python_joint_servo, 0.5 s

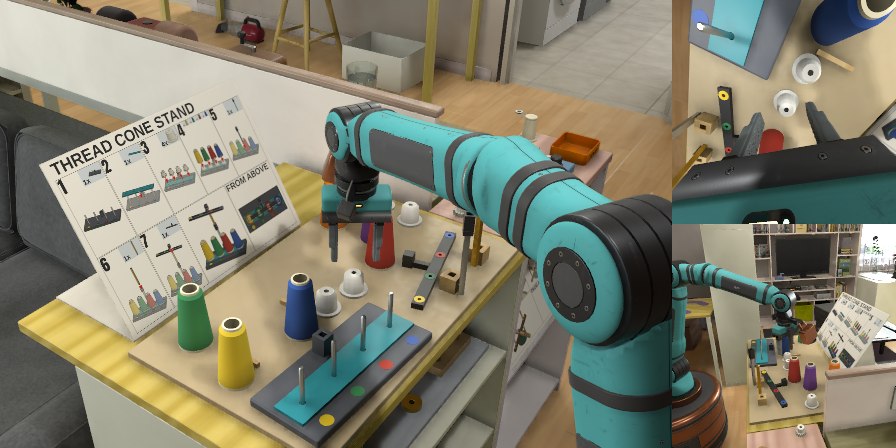R joints 5 14 90 0 75 23, 793 -67 102, 0 0 -100, 48 88 0, 59. Camera -101 484 820, 73 -42 -53, -50 -87 0
arm.servo_j([0.092, 0.249, 1.578, 0.002, 1.312, 0.404])
arm.gripper.move(0.059)

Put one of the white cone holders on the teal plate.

arm.servo_j([0.100, 0.279, 1.576, 0.002, 1.284, 0.340])
